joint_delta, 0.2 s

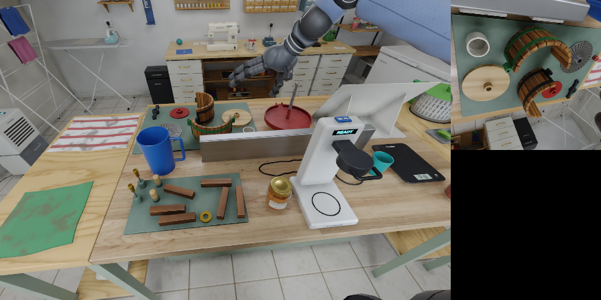R joints 99 58 -76 116 -73 5 61, 780 -225 300, 41 42 -81, -11 90 41, 152, tips 0 -92 177, 15 90 178, -15 90 178. Torso joints 698. Base. Head -9 43. Camera 138 -20 609, 72 -11 -69, -15 -99 0

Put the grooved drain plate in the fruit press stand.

R518485481501492488507500t500500500i500500500m500500500 B500500500
